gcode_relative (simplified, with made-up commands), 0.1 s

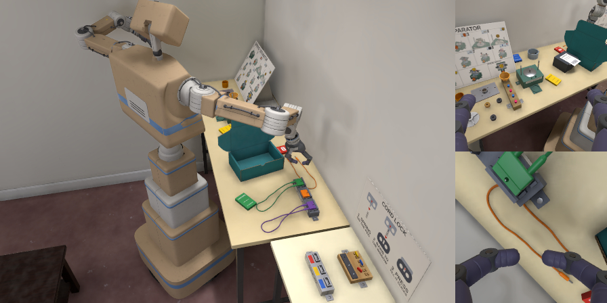R 389 -507 75, 25 -18 -95, -28 93 -25, 22, tips 0 -20 130, 0 19 131. L 285 420 395, 47 -75 -46, -82 -57 8, 126, tips 0 75 146, 0 -74 147. Base. Camera -646 -1243 1159, 49 60 -63, 76 -65 -3

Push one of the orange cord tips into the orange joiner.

T1 G91 G1 X11.1 Y11.0 Z-2.6 A1.2 B2.0 C3.3 S22.3
